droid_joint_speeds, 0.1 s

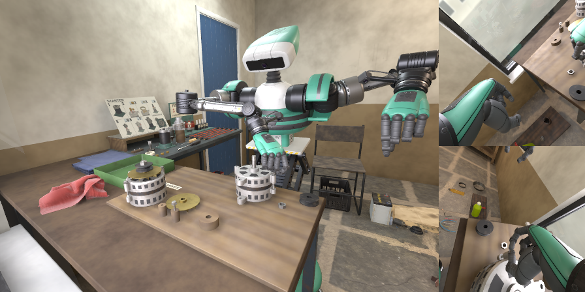R joints 100 18 -95 108 68 -55 41, 407 139 104, -2 0 -100, 54 84 -2, 0, tips 16 36 106, 23 56 108, 6 44 64, -10 41 57, -22 41 52. L joints 62 116 -47 123 108 -53 0, 400 416 221, 0 1 -100, -98 21 0, 19, tips 15 -23 124, 15 -71 125, 6 -44 74, -10 -40 66, -21 -39 60. Torso joints 228. Base. Camera 1018 360 371, -79 -56 -25, -57 82 -5

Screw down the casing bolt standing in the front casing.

[-0.02, -0.44, 0.04, 0.02, -0.56, -1.31, 2.17, 1.00, 0.000, 0.000, 0.000, 0.000, 0.000, 0.000, 0.000, 0.000, 0.000, -0.001, 0.010, -0.005, 0.000, 0.000, 0.000, -0.01, 0.00, 0.03, 0.02, -0.02, -0.01, 0.04, 0.80, 0.000, 0.000, 0.000, 0.000, 0.000, 0.000, 0.000, 0.000, 0.000, 0.000, 0.000, 0.000, 0.000, 0.000, 0.000, 0.000, 0.000, 0.000, 0.00]
